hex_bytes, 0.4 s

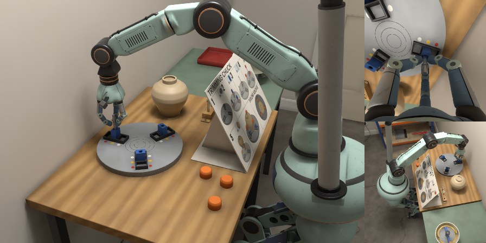R -234 669 1080, 0 100 0, -82 0 57, 13, tips 0 -15 146, 12 7 146, -13 7 146. Base. Camera 766, 0 53 85, 100 0 0

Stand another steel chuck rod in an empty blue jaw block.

8007FF7B0800800800CAF8007D88068248138057DB817801800800800
